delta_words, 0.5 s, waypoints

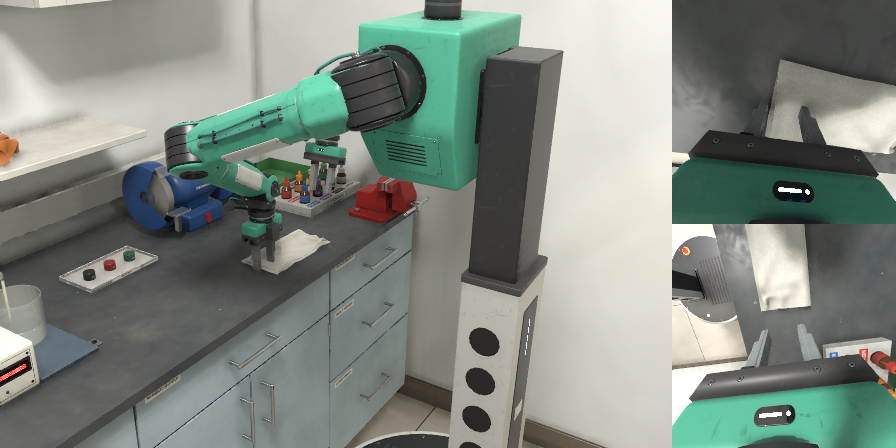R -39 692 1875, -13 97 -22, -85 0 53, 40. L -182 818 1661, 1 100 2, 54 -2 84, 46. Base. Camera 832, 0 39 92, 100 -1 0

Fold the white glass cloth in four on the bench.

R right 0 L right 1 down 2 away 3 tipaway 1 close 10 B500500500
